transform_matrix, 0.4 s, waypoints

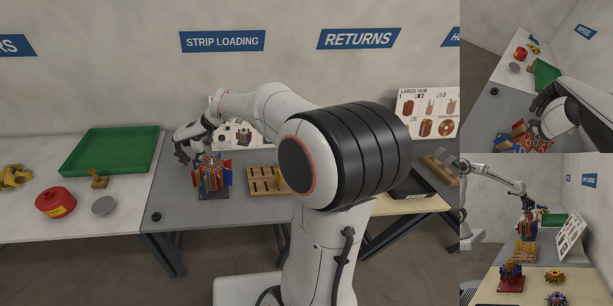R 561 256 209, 0 3 -100, 36 93 2, 16, tips 21 48 176, 33 85 178, 9 85 178, -14 57 94, -31 56 84. Base. Camera 23 149 756, 72 -6 -69, -9 -100 0
matrix: -0.931 0.364 -0.005 0.561 0.364 0.931 0.028 0.256 0.015 0.025 -1.000 0.209; gripper: 0.016; thumb: 0.021 0.048 0.176; index: 0.033 0.085 0.178; middle: 0.009 0.085 0.178; ring: -0.014 0.057 0.094; little: -0.031 0.056 0.084
base: 0.000 0.000 0.000

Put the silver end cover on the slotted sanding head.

matrix: -0.932 0.363 -0.008 0.561 0.363 0.931 0.026 0.257 0.017 0.021 -1.000 0.209; thumb: 0.021 0.047 0.177; middle: 0.010 0.085 0.178; little: -0.030 0.056 0.084
base: 0.054 0.057 -0.001
